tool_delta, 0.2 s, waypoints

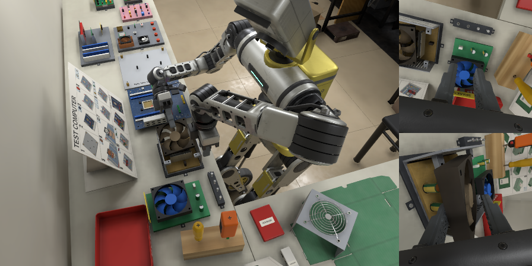R -111 893 712, 30 47 -83, 16 -88 -44, 48. L 11 730 498, 0 100 0, 29 0 -96, 25. Base. Camera 996, 0 80 60, 100 1 0

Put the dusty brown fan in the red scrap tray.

R500509499500501500499 L500500500 B500500500
